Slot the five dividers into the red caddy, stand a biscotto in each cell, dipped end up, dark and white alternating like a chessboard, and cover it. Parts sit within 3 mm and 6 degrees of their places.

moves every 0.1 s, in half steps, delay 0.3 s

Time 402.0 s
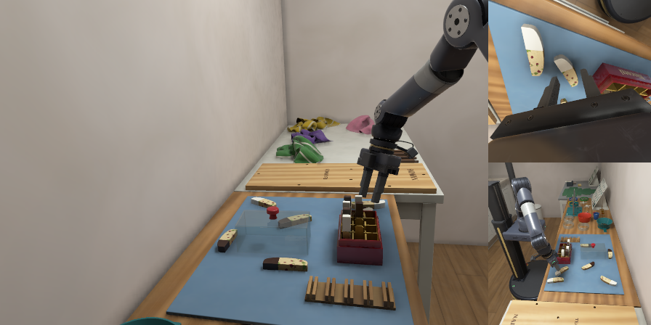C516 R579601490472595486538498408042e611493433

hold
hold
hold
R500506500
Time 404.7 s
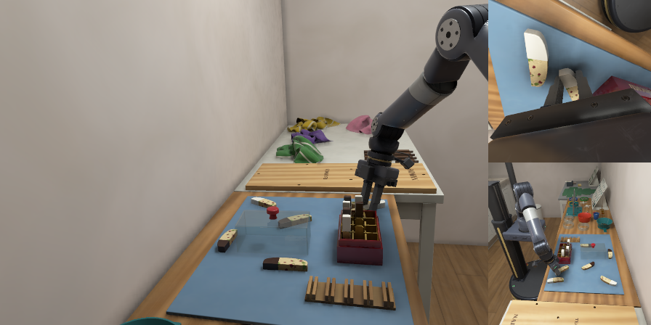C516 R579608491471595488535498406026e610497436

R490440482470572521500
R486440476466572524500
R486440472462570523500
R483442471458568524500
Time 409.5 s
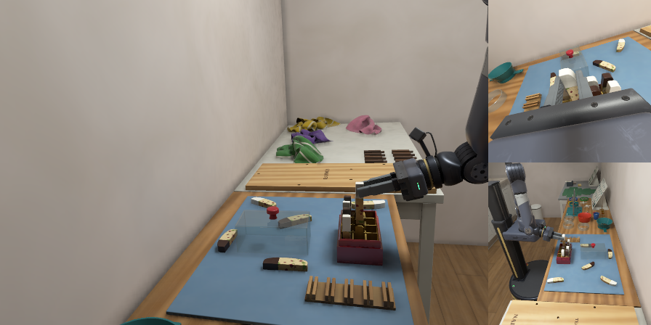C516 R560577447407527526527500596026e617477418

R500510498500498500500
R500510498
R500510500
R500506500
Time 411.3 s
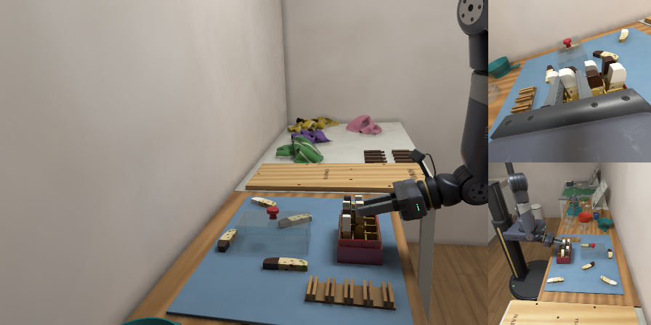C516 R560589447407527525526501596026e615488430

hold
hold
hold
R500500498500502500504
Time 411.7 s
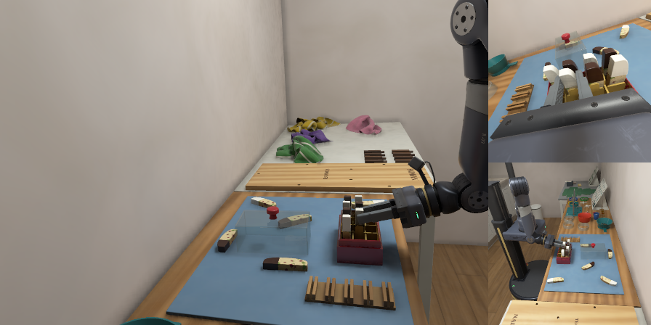C516 R560592447407527525526501596026e614492433

hold
hold
R500498500
hold
hold
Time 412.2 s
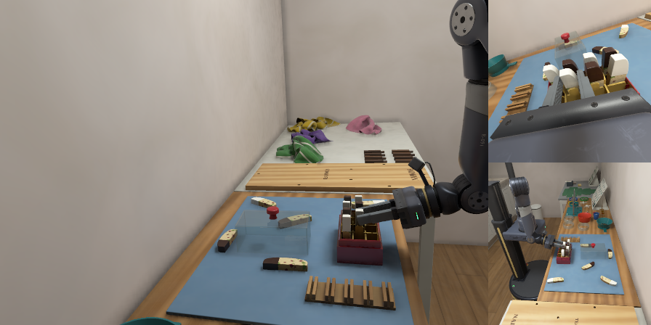C516 R560592447407527526527501596030e614492433

hold
R506496499
R510490498
R513480495500498500500
R511472495
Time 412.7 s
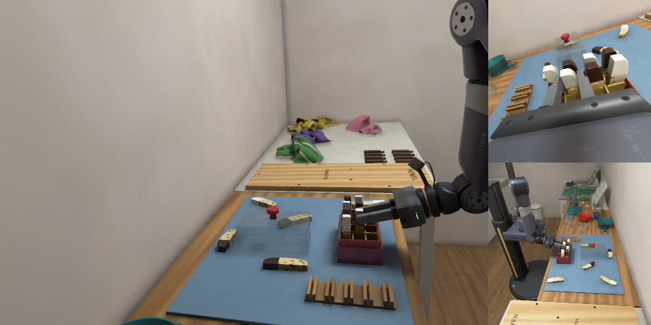C516 R560592447407527526527501596030e614492433

R500462498
R482454500
R458452505502498498500
R434452509501498496505
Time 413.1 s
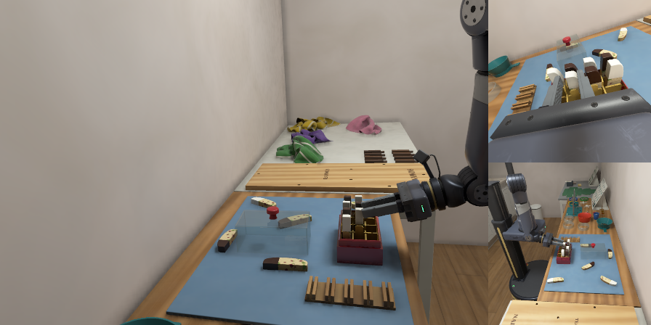C516 R562587447407527525527501596030e617488430

R416462509504492491500
R403472506509484484507
R400484500512476471500
R403492495515468460503
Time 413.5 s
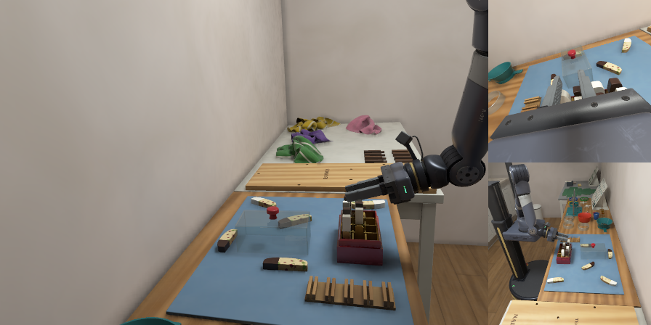C516 R551577448407529524525500597035e612479419

R414496501522466454500
R423496511530466452500
R427496514531468454500
R430500516529470455500
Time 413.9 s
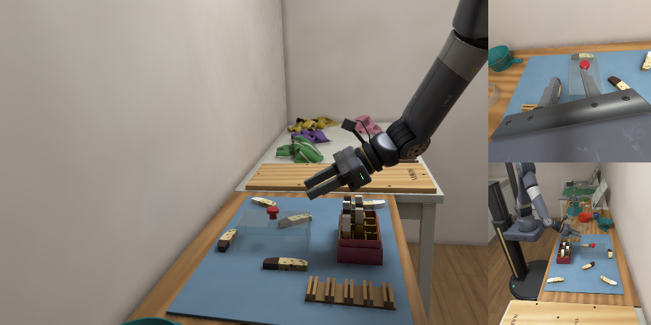C516 R529575448413549509502486599042e603473407

R433506513527470457500
R433510513525468457500
R433516513526466453500
R432522517530466450500
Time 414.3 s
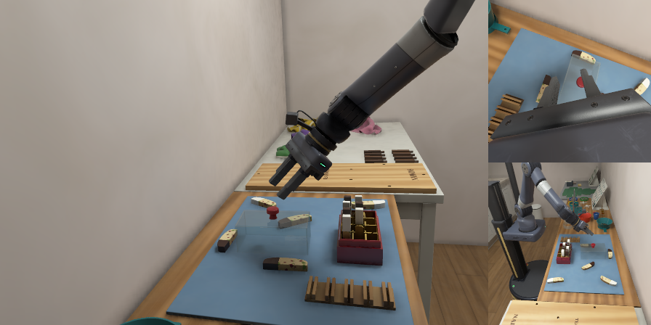C516 R511575451437577504467468589042e592475402

R433526523532468450500
R434530527533468447500
R440536524531468448500
R447542520530468452500
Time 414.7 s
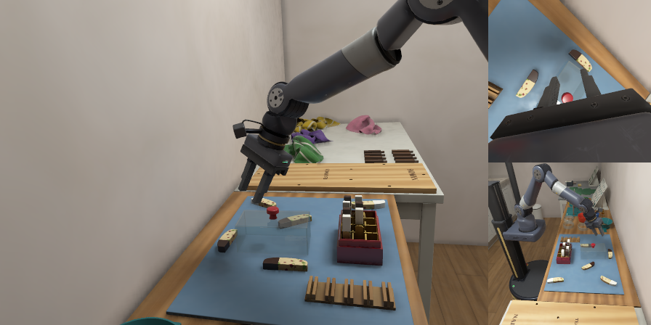C516 R496580455467594509434470569042e575486404

R457548518527470457500
R464554514526474459500
R476556510519480467500
R487548505513486477500
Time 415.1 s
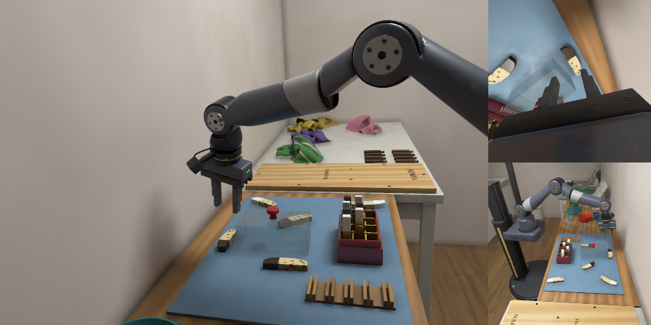C516 R484589460499597526412486546042e556510404

R495536503509490486500
R498524500505494495500
R500512500502498500500
R502502502
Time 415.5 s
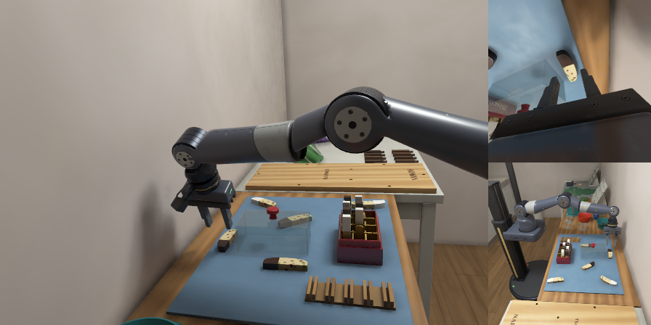C516 R480599461513592537406500535042e548528403

hold
hold
hold
hold
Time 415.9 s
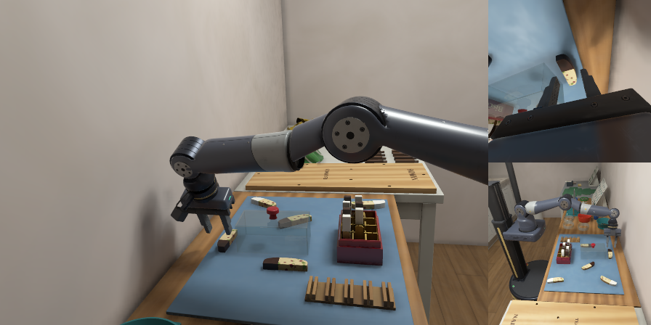C516 R480602461514591538406500533042e547532403

hold
hold
R504496499
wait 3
R502506500
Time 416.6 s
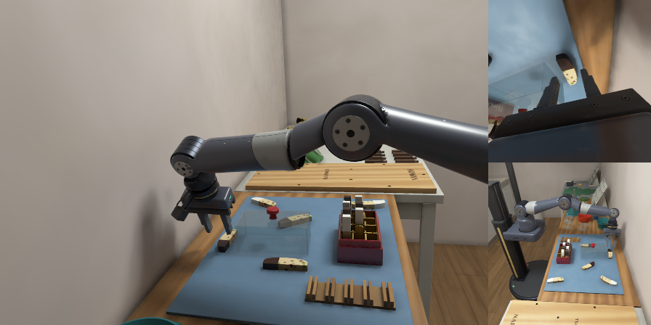C516 R480602461514591538406500533042e547531403

R504514499
R505522497
R505528497
R503532497
R502530500
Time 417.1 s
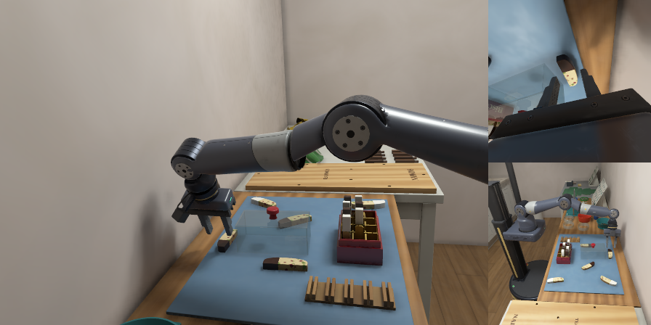C516 R480603461514591538406500533042e547531403

R502524500
R502514500
R502506500
hold
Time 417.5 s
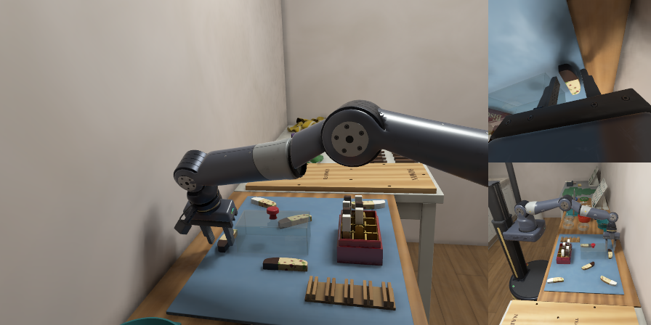C516 R481611461514591538406501533042e546535403

hold
R502498500500500500482
hold
hold
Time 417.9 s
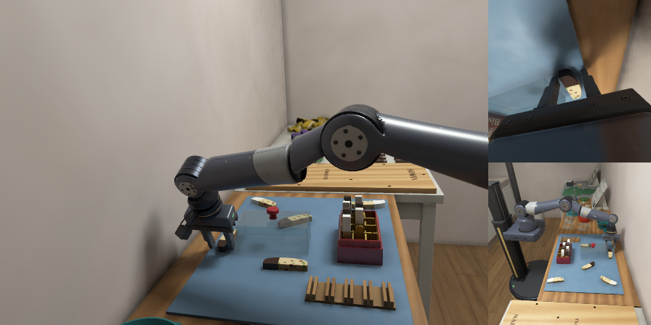C516 R481612461514591538406500533042e546535403

hold
hold
hold
hold
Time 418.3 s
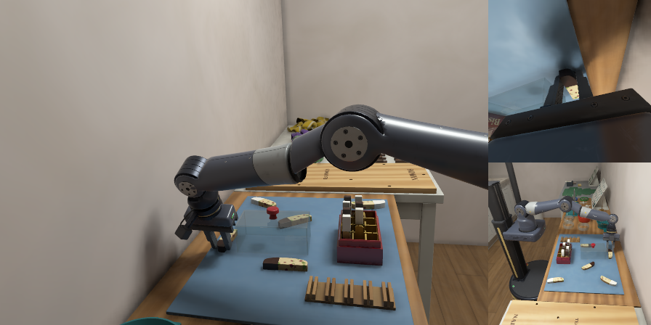C516 R481612461514591538406500533026e546535403

hold
R502494500
R502484500
R504466499
R506450499
R510428498
R516412496
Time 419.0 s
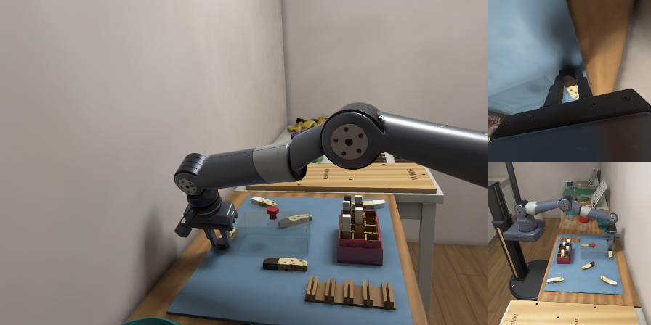C516 R481609460514591538406501533026e546533403

R523400495500500502500
R531402493498502502500
R539402489496506509500
R544408488491512516500
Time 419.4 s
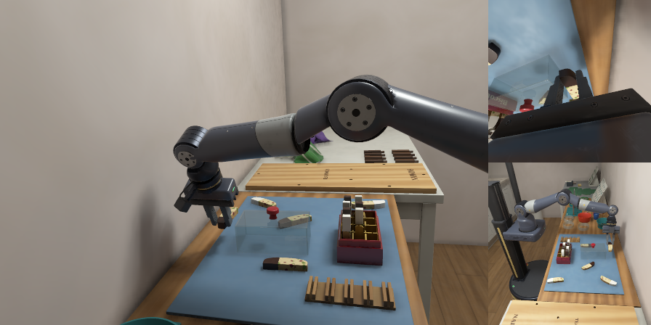C516 R483591460513591538406500533026e550518401

R550412485487520525500
R557416481481526533500
R562424476478530540500
R568426474475534545500
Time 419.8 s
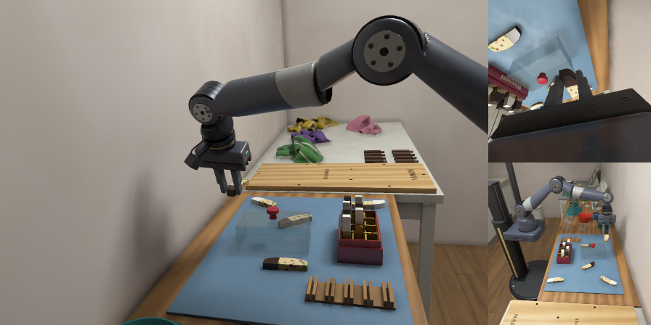C516 R493571457505595532410490542026e563496399

R572432474474534547500
R576440473473534545500
R580448472473536545500
R586452470474536547500
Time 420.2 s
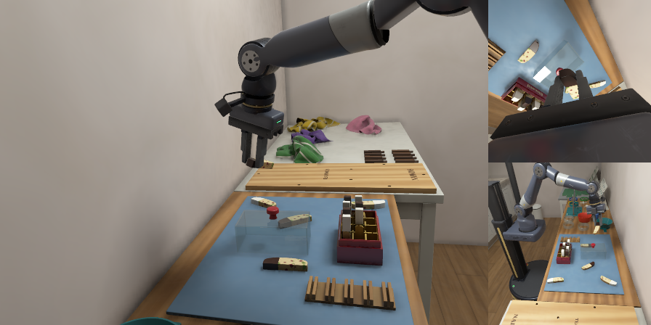C516 R507555452479596517429473565026e585475394

R588464470475534545500
R589474470475534543500
R592488471473536545500
R588502472473534545500
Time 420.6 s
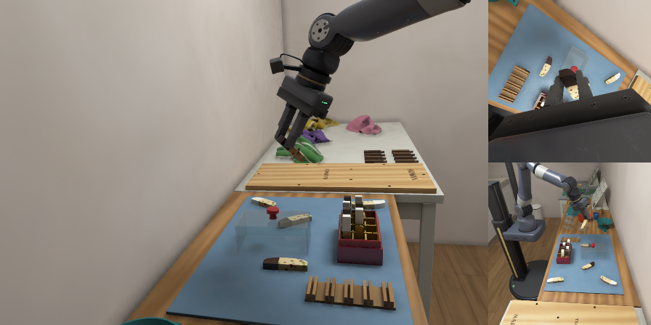C516 R525545446450586509460468586026e608463384

R582522473471534545500
R572540475471532545500
R558554483475532543500
R549562491480532539500
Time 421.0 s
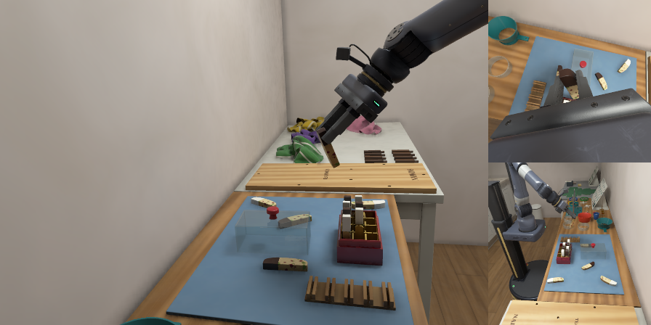C516 R544545439426566510495479598026e622459373

R537562500488526529500
R528556506492522520500
R515544505496514511500
R506528501498506502500
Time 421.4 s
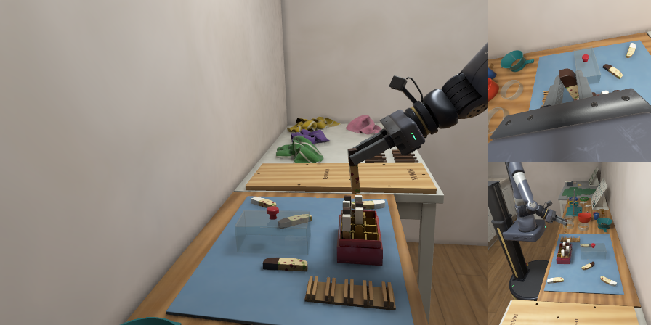C516 R555556437414547519519495598026e622460378

R502514500
R502502500500500500500
hold
R500500500
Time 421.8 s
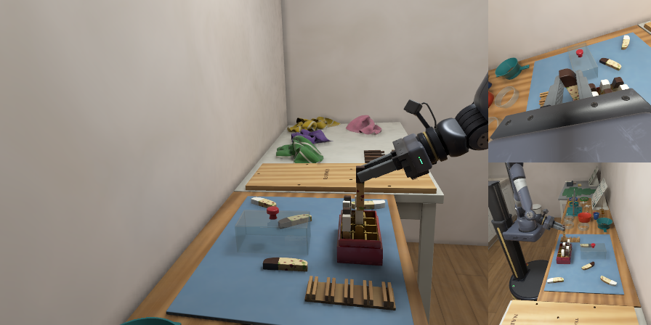C516 R558565438413541525528499596026e619463391

hold
R498500500
R498504500498498502500
R498516502
R498530502
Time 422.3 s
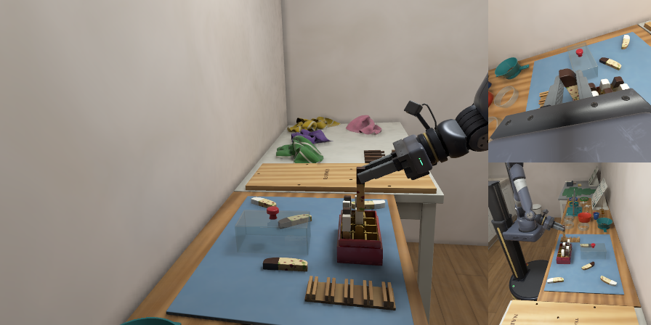C516 R558565438412541525528499596026e619463391

R500542500
R500548498
R500552500
R500554500
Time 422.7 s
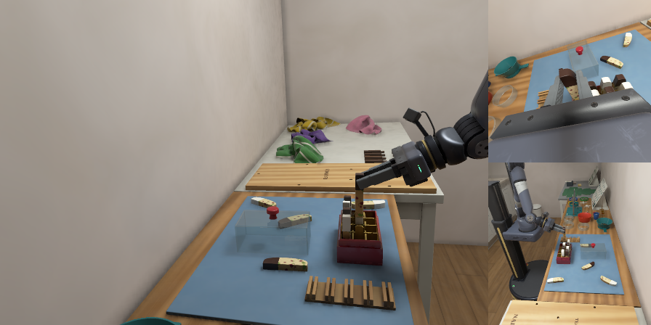C516 R557571438412540524527500596026e616467400

R500554500498500500500
R500556498
R500550498
R500540498
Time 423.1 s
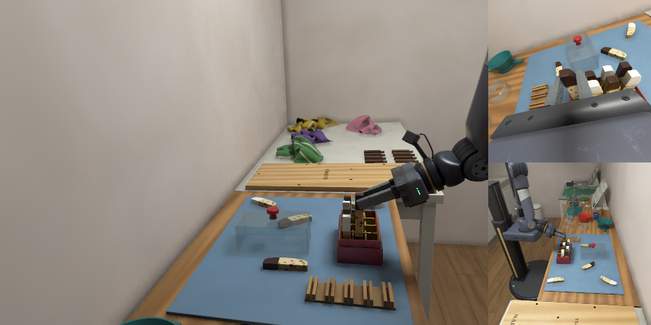C516 R557583438412540524527501596026e612475414

R502526500
R502514500
hold
R500502500
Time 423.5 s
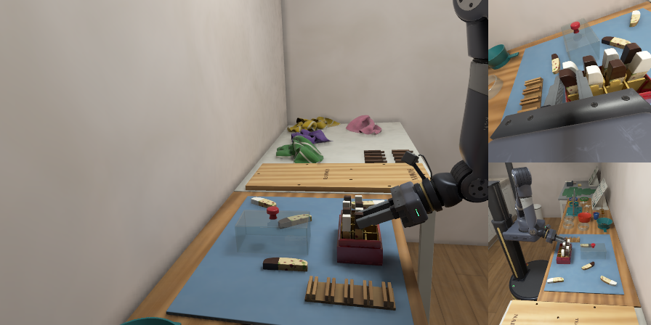C516 R557591438412540524527501596026e609482422

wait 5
R500500498
hold
hold
hold
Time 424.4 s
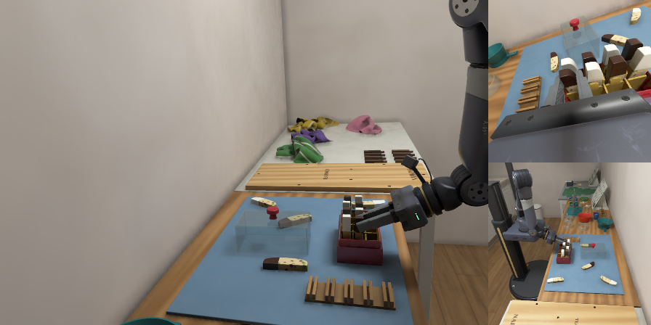C516 R557593438412540524527501596026e609484425

R500498500500500502504
hold
hold
hold
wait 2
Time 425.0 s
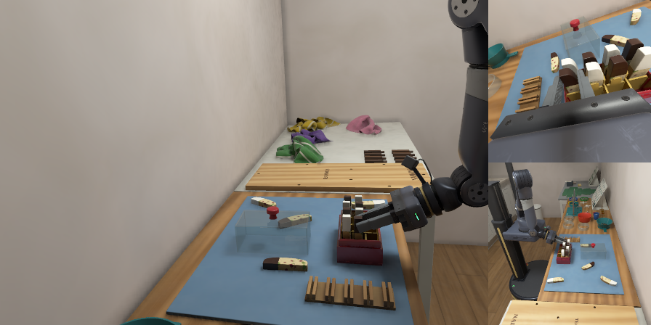C516 R557592438411540524527501596030e609485425

hold
R506496499
R509490496
R515476495500500498500
R518462496
